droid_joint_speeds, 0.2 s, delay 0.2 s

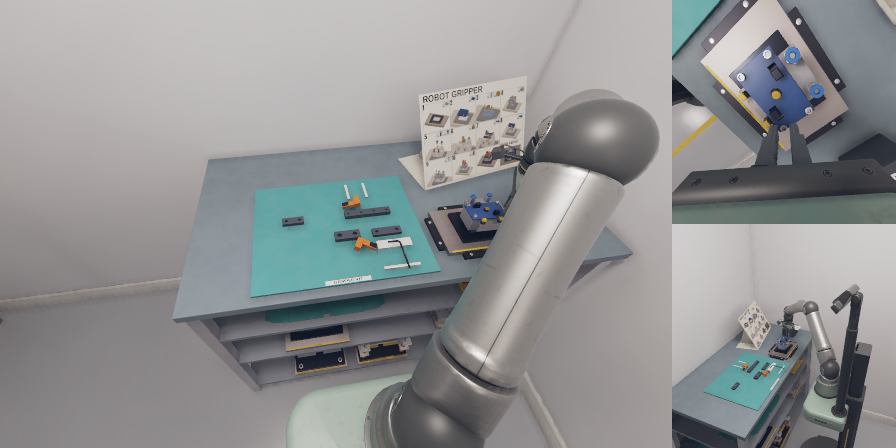R joints 42 37 -1 82 1 61 -100, 473 -403 113, 0 0 -100, 83 -55 0, 14. Torso joints 531. Base. Head -9 49. Camera 10 138 659, 65 -10 -75, -15 -99 0

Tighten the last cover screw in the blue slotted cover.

[0.15, 0.05, 0.25, 0.02, -0.19, -0.05, -0.98, 0.87, 0.000, 0.000, 0.000, 0.00, 0.00, 0.00]
